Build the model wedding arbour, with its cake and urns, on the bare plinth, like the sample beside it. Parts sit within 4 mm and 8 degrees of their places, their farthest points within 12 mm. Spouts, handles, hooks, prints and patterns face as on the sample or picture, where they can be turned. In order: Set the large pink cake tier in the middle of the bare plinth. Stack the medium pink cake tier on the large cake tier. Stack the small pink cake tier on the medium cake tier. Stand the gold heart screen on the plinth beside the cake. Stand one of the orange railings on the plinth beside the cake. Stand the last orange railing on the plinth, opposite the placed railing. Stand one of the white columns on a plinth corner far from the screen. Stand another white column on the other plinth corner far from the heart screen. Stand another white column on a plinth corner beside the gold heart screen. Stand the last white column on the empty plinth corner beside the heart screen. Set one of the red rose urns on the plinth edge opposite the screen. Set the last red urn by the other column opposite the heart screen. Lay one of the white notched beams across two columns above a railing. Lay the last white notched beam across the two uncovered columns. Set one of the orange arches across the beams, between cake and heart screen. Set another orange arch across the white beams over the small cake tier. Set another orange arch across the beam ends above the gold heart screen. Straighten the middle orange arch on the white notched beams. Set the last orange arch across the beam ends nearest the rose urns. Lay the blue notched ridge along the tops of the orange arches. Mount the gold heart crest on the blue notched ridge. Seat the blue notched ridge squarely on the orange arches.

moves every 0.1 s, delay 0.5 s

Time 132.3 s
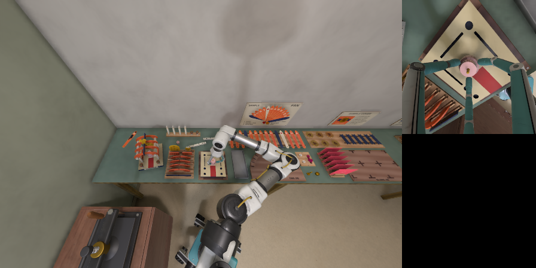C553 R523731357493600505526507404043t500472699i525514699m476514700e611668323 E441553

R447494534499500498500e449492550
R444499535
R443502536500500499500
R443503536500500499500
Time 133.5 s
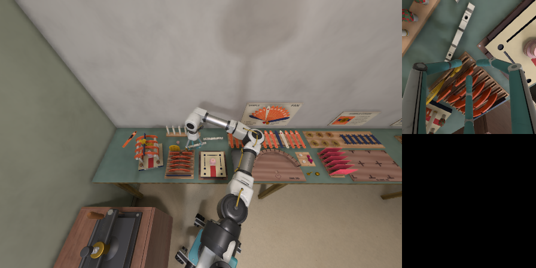C553 R484722382497600502526503404036t500475700i521512699m479512699e571660356 E441553

R470523519
R482522512501500500500
R491520506
R496512502501500500500
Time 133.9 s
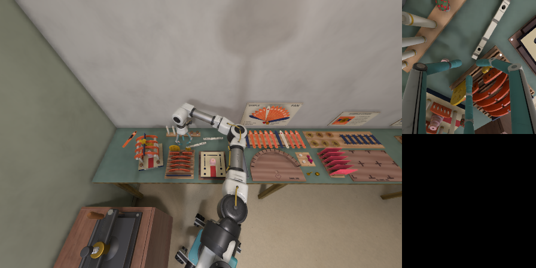C553 R465725394499600500527501404036t500475700i521512699m479512699e549658362 E441553

hold
R500500498
hold
hold
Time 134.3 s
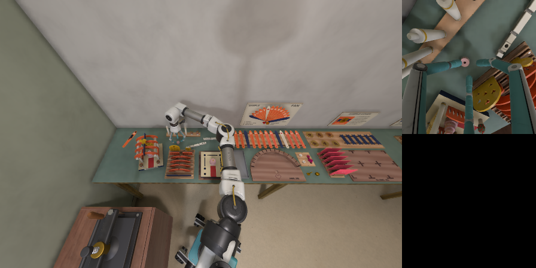C553 R453732402500600499526499404036t500475700i521512699m479512699e535659364 E441553

hold
hold
hold
R501498498
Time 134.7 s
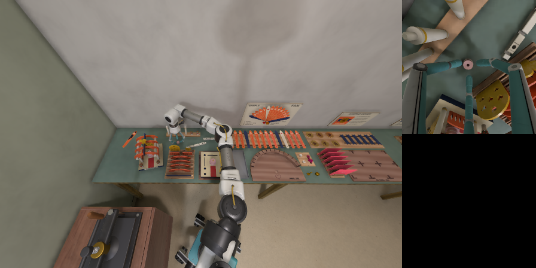C553 R452736403500600500526500404036t500475700i521512699m479512699e533660364 E441553

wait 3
R499505500
R499512501t500503500i498499500m502499500
R499516500t500505500i496498500m504498500
R500515499t500505500
R500509498t500505500i496498500m504498500
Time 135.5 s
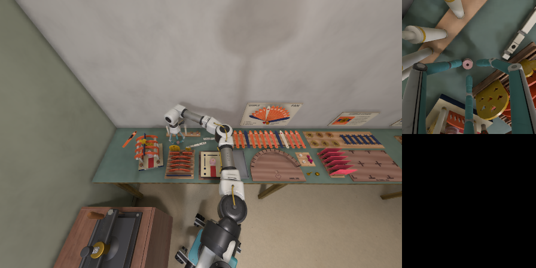C553 R452736403500600500526500404036t500475700i521512699m479512699e534660364 E441553

R500504499t500505500i497498500m504497500
Rt500505500i497498500m504497500
Rt500505500i497498500m504497500
R501499498t500503499i497498499m503498499
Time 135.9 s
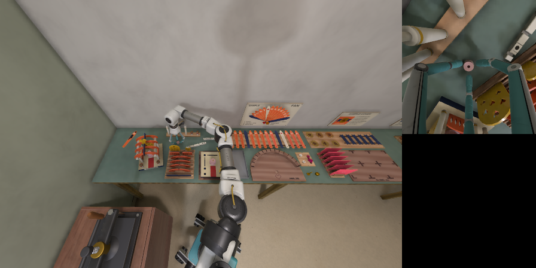C553 R452739403500600500526500404031t500478700i519511699m481511699e533662364 E441553

Rt500507497i491495497m509495496
R501495498t500511495i485491494m515491493
R501486498t500512496i485491494m515491494
R503476497
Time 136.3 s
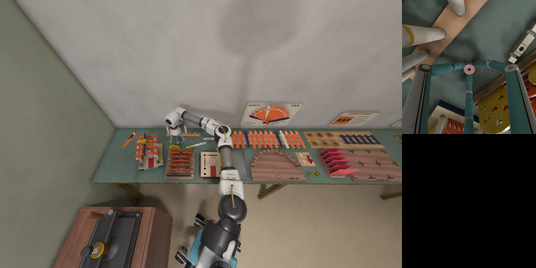C553 R452742403500600500526500404020t500485700i515509699m486509700e533663364 E441553

R506469495
R512466490
R519466486
R528468480
R539472473
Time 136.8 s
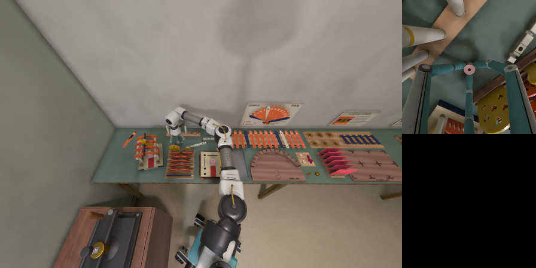C553 R452740403500600500526500404018t500486699i514508699m487508699e533662364 E441553

R547478467
R553484463
R556489461
R556491461
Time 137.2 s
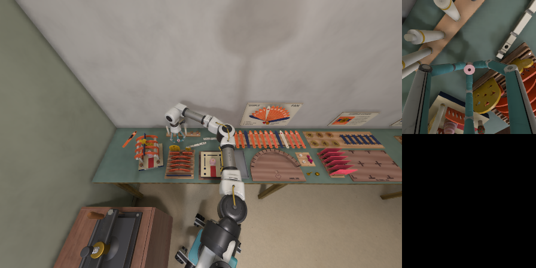C553 R456729400500600501526501404018t500486699i514508699m487508699e541659364 E441553

R557491460
R557492460498500499500
R557492460e554507473
R557492460e554510469
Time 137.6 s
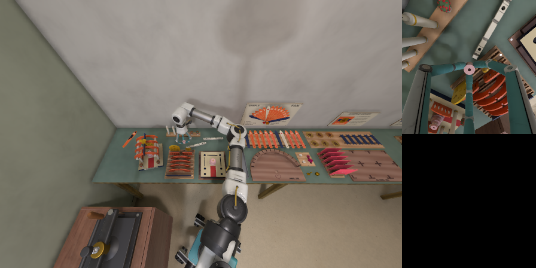C553 R469723392500600501526501404018t500486699i514508699m487508699e554659362 E441553

R556493460e553512465
R556494460e551512461
R553498462e548511459
R547503467e542511460
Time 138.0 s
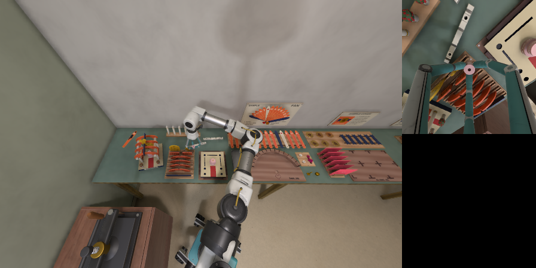C553 R488720379500600501526501404018t500486699i514508699m487508699e574660354 E441553

R536508475
R523512484
R512512491
hold
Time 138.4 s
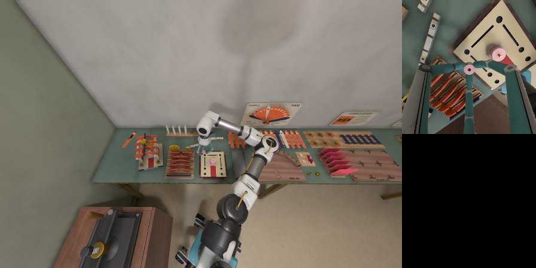C553 R508718366500600500526500404018t500486699i514508699m487508699e592663343 E441553

R501503498
hold
Ri485492494m514490494
hold
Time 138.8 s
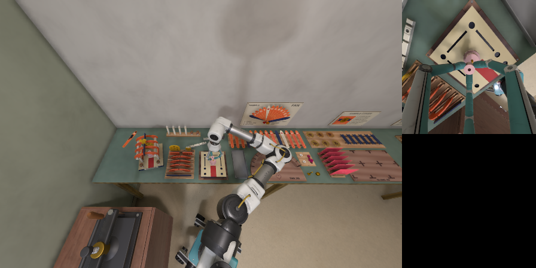C553 R521720357500600500526500404018t500486699i514508699m487508699e604666331 E441553

hold
hold
hold
R500499499
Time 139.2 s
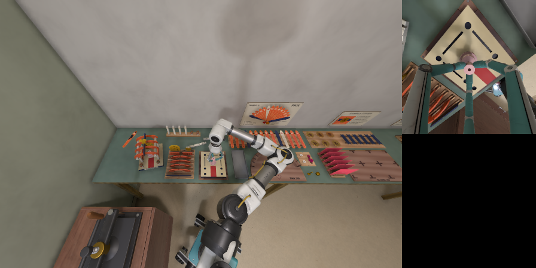C553 R522722356500600499526499404018t500486699i514508699m487508699e606666330 E441553

hold
hold
hold
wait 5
R500499499
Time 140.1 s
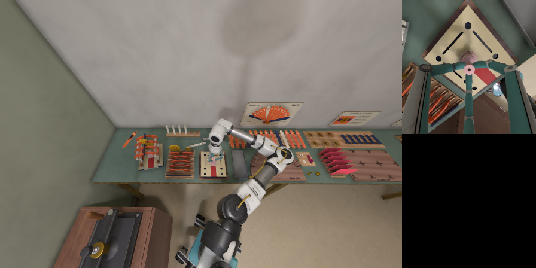C553 R522722356500600499526499404018t500486699i514509698m486508699e606666330 E441553

R500500500
R500502500
R500503500
R501503499
R501504499
R500504498
R500505498
R500504498i486491495m515492495
R500504499
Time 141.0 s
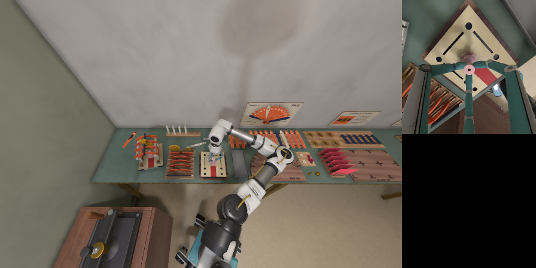C553 R522723357500600499526499404018t500486699i514509698m486508699e606665330 E441553

R500504499
R500505499
R500504499
hold
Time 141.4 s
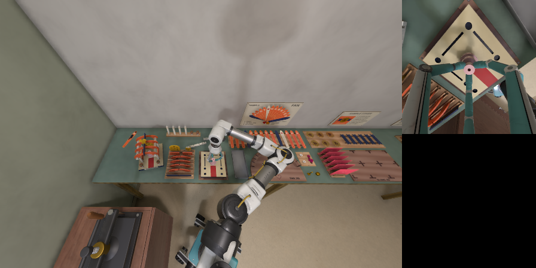C553 R522725357500600499526499404018t500486699i514508698m487508699e606665330 E441553

hold
hold
Rt500505498i493496497m507495497
R500499499t500499500i500500501m500500501
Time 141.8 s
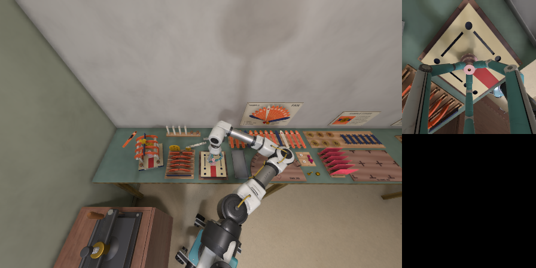C553 R522727357500600499526499404018t500486699i514508699m487508699e606665330 E441553

Ri501500500m499500500
Rt500499500i501501500m499501500
Rt500498500i501501499m498501499
Rt500497500i502501500m498501500
Rt500495500i504502500m496502500
Rt500495500
R501498498m497501500
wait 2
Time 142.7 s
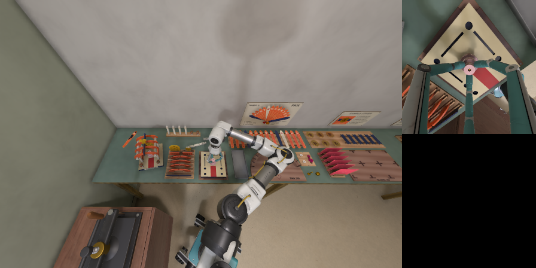C553 R522727357500600499526499404024t500482699i517510699m484510699e606665330 E441553

hold
R500491499
R499484499t500501501i499499501m502499501e497503503
R493478501501501500500t500503501i497498501m504498501
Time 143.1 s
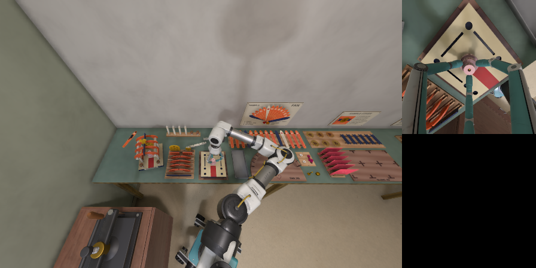C553 R523727357500600499526499404033t500478699i520512699m480511699e606665329 E441553

R485476503500503500500t500504500m504497500
R471478508500504500500t500502499i498499499m503498499
R458480513500505500500t500506498i493496497m508495497
R447484517501505500500t500501500i498499500m501500500
R442486519501506500500t500502500i496498500m504498499
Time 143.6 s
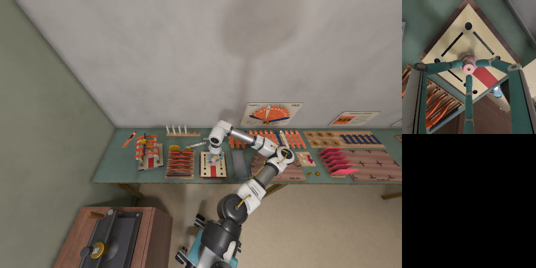C553 R522725357500600500526499404031t500478700i520511699m481511700e605666331 E441553

R439489519500506500500t500506499i492495498m507496498
R438490519500506501500t500499501i501501501m497501501
R438490519501506501500
R438491520501506501500
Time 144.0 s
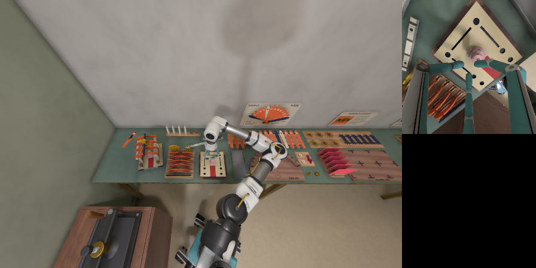C553 R511718361500600500522500402018t500484698i514508698m488507698e593663342 E441553

R438491520501506500500t500499500
R438491520501506500500i501500500e441490520
R439492519501506501500
R441493519501506501500
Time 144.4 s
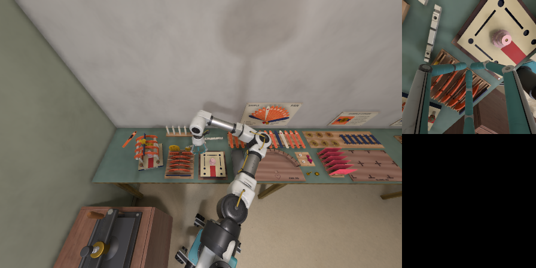C553 R491715368500600499515499401014t500485699i511507699m489506698e574659354 E441553

R447497517501506501500
R454502515501505501500
R468507510
R480510506501502501500
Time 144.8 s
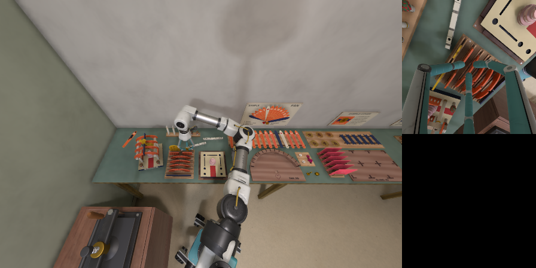C553 R473713374501600499509499400022t500483700i515509700m485508700e559657360 E441553

R491508502
R496503500501501500500
hold
hold
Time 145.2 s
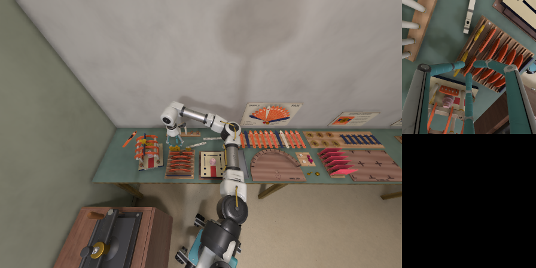C553 R455711380500600499502499400022t500483699i515509700m485508700e541654363 E441553

hold
hold
hold
R500506498
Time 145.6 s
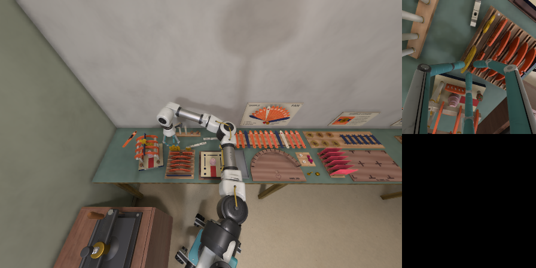C553 R449715382500600500500500400022t500483699i515509700m485508700e536655364 E441553

R500514498t500503500i497498500m503499500
R501518498t500505500i495497500m505498500
R501516498t500505500
R500509498500500501500t500505500i495497500m505497500
R500504498t500505500i495497500m505497500
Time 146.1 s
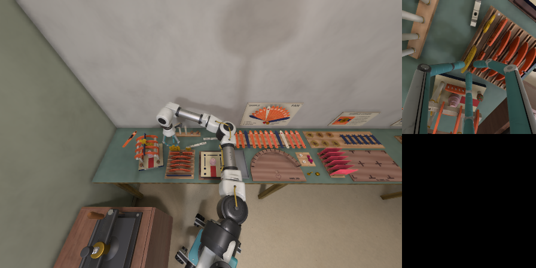C553 R449715382500600500500500400022t500483699i515509700m485508700e536655364 E441553

Rt500505500i495497500
Rt500499500i500500499m505497500
Ri500500499m505496499
Rt500503499i496498499m502498499
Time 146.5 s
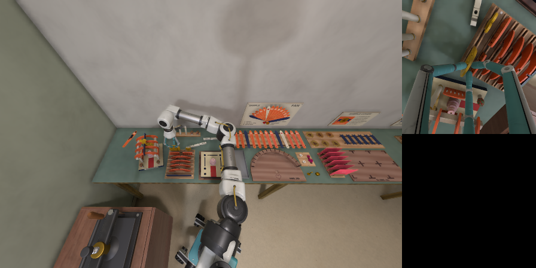C553 R449720382500600500500500400011t500488699i510506700m489506700e537656364 E441553

Rt500512496i487492495m511493494
Rt500520493i478487490m520488489
Rt500523491i475484487m525484486
hold
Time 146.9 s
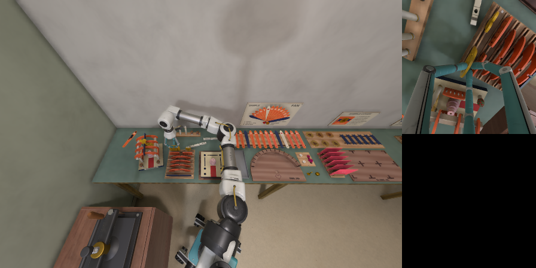C553 R449721382499600500500500400006t500488700i508505699m494504700e537657364 E441553

Rt500521491
hold
hold
R500491499
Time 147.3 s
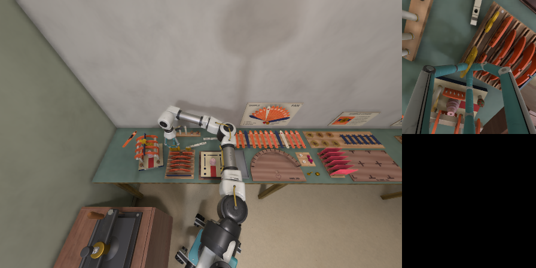C553 R449721382500600500500500400001t500491699i504504699m496504699e537657364 E441553

R501484499500498500500
R501476498500492500500
R503473498500483500500
R507470497500474500500
R512469497500467500500
R521471496500462500500
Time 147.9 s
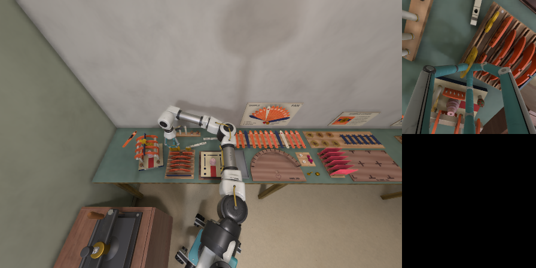C553 R449721382500600500500500400000t500492699i504504699m496504699e537657364 E441553

R529474495500459500500e522494498
R536480494500457500500t500520492m523483487
R539485493500456500500
R541491493499456499500
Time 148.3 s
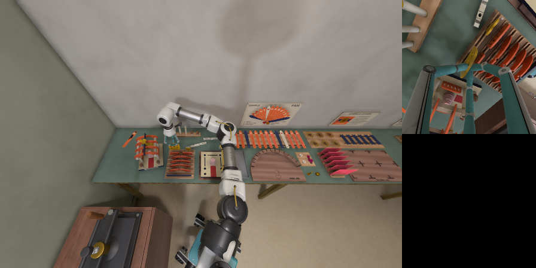C553 R450713382499600500516500401000t500492699i504504699m496504699e537655364 E441553

R542495493499456499500
R542498494499456500500
R543500493500456500500
R542500493500455500500
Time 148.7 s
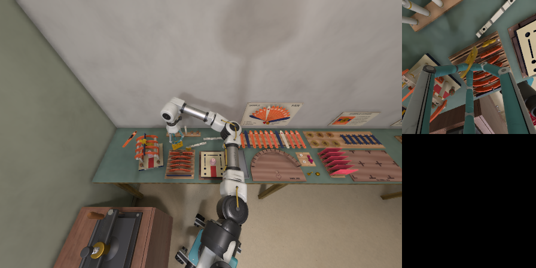C553 R459704380499600500558500419000t500492699i504504699m496504699e544652363 E441553

R542501493500455500500
R542500493499455500500
R542500493499456500500
R542500493499456500500
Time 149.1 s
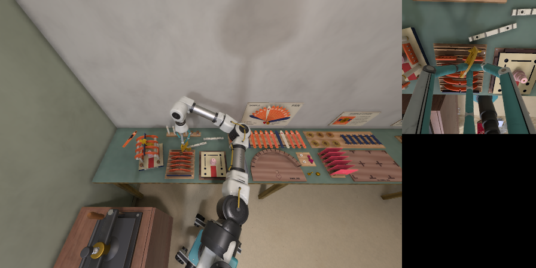C553 R474702378500600499593500464000t500492699i504504699m496504699e560655360 E441553

R542500493499456501500
R542501493499456501500i477483487m522483488
R542502493499456501500
R542504493500455500500e534510478
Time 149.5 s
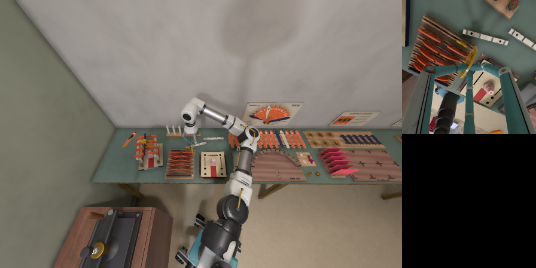C553 R489703377500600499599500515000t500492699i504504699m496504699e572658355 E441553

R541506493500455500500e532512478
R539510494500456501500e531508475
R536514494499458501500e531500474
R528517495499463501500e528495476
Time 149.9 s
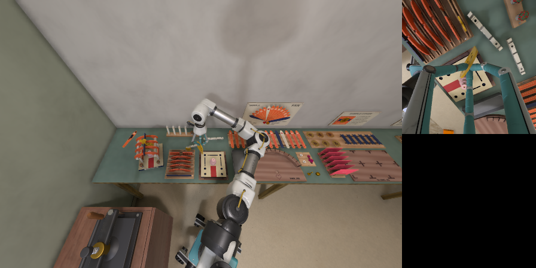C553 R501703375500600498583501556000t500492699i504504699m496504699e581660351 E441553

R520517496500469500500e521493481
R511516497500477500500e513497488
R505514498500485500500
R502509498500492500500
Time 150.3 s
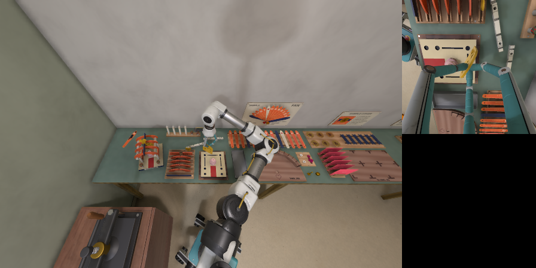C553 R514706374500600498544502590000t500492699i504504699m496504699e592663343 E441553

hold
hold
hold
hold
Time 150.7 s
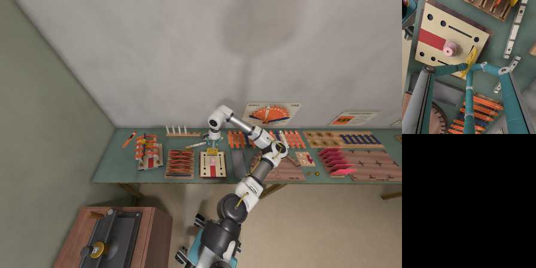C553 R522712373500600498507502600000t500492699i504504699m496504699e599662337 E441553

hold
hold
R500499499
R499501501
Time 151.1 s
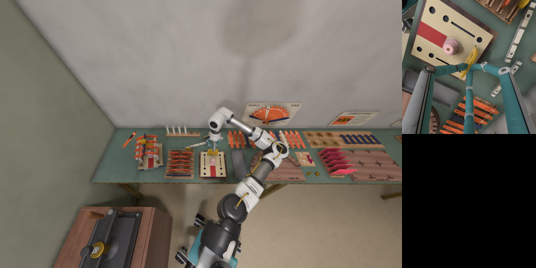C553 R522715373501600497500503600000t500492699i504504699m496504699e600662336 E441553

R499503501t499520492m521482488
R499504501
R500504499
R500504499
R500504498
R500504498
R500505498
R500506498
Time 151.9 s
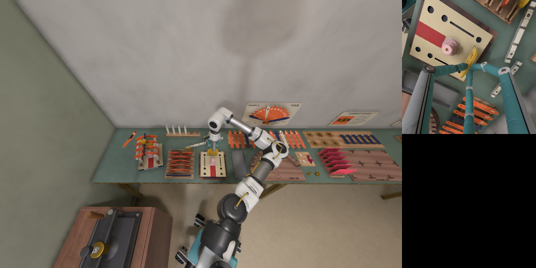C553 R522716373501600497500503600000t500492699i504504699m496504699e600662336 E441553

R501506498
R501506498
R501505498
R500504498
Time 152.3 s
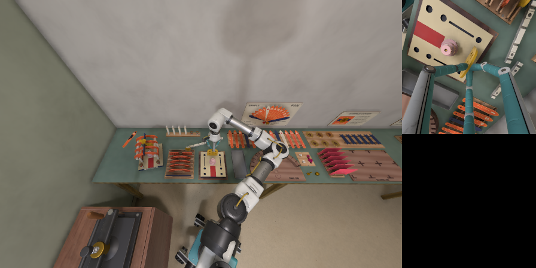C553 R522718373501600497500503600000t500492699i504504699m496504699e600662336 E441553

hold
Rt499521491i478483487
hold
hold
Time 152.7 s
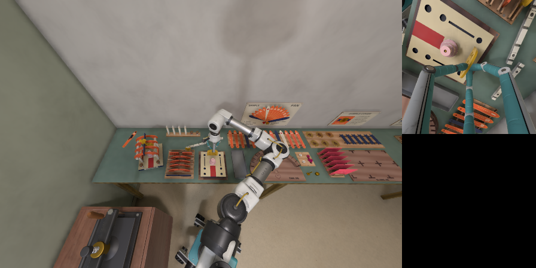C553 R522720373501600497500503600000t500492699i504504699m496504699e600662336 E441553

R500501499
R500499499t499516494i483487491m516487492
Rt500505499i494495498m505495498
R500499499t500499500i501500500m499500500
Rt500499500i501501500m499501500
Rt500499499i501501499m499501499
Rt500499500i502501500m498501500
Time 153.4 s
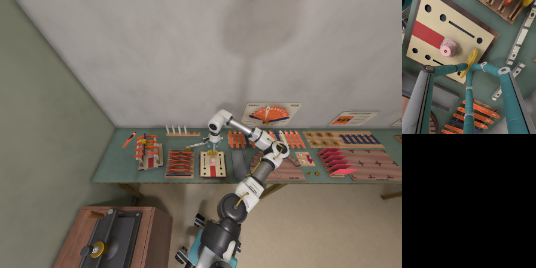C553 R522720374500600498500502600000t500491699i503504698m496503699e600662336 E441553

Rt500497500i503501500m497501500
Rt500496500i503501500m497501500
Rt500498500i504502500m496502500
Ri504502500m497502500
Ri504501501m497501501
hold
